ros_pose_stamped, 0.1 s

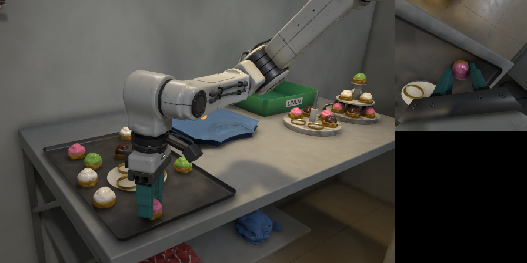R 615 309 27, 0 0 -100, -40 91 0, 41. Base. Camera 196 719 410, 57 -74 -36, -78 -62 5
pose: {position: {x: 0.6150, y: 0.3091, z: 0.0274}, orientation: {x: 0.206, y: -0.978, z: 0.000, w: 0.002}}
gripper: {position: 0.0410}
base: {forward: 0.0000, left: 0.0000, turn_left: 0.000}

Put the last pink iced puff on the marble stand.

pose: {position: {x: 0.6184, y: 0.2660, z: 0.0330}, orientation: {x: 0.206, y: -0.979, z: 0.000, w: 0.002}}
gripper: {position: 0.0387}
base: {forward: 0.0001, left: -0.0002, turn_left: 0.000}
